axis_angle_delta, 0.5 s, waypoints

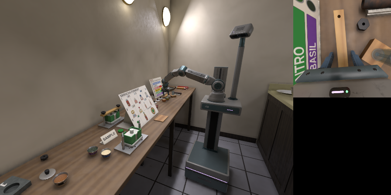R -169 -643 16, -34 -2 -94, -7 100 0, 56. Base. Camera 1591 74 516, -83 -49 -27, -51 86 -1

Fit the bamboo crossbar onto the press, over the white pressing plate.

position: 0.1 0.0 0.6; rotation: -0.86 -0.51 -0.02 0.4; gripper: 1.8
base: 0.0 0.0 0.0
